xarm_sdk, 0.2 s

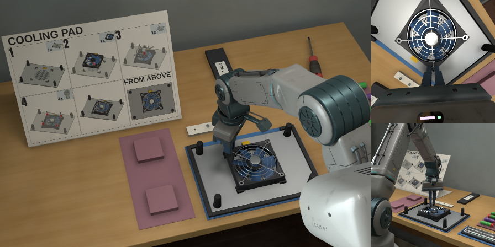R 515 310 48, 0 0 -100, -91 41 -1, 7. Base. Camera -353 355 1181, 64 5 -77, 7 -100 -1
arm.set_servo_cartesian([515.2, 310.2, 47.5, -179.7, 0.0, -114.5])
arm.set_gripper_position(57)
base.move(0.0, 0.0, 0.0)

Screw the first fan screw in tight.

arm.set_servo_cartesian([516.0, 311.1, 47.4, -179.7, 0.0, -143.5])
arm.set_gripper_position(0)
